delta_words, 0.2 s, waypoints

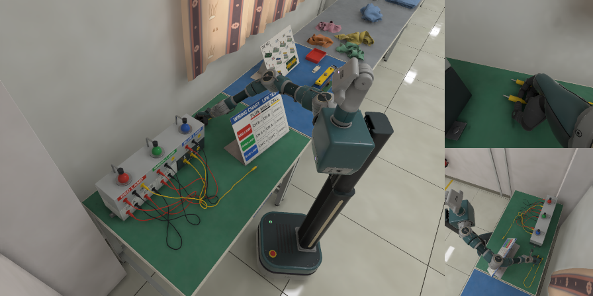R -90 1253 1241, -32 89 -33, -70 1 71, 0, tips 18 36 105, 20 57 107, 6 44 70, -10 40 62, -21 39 56. Base. Camera 1249, 4 76 65, 100 -5 0

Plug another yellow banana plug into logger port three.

R right 2 up 24 away 3 tipaway 0 open 1t500503498i500496498m500500496r500501496l500501497 B500500500
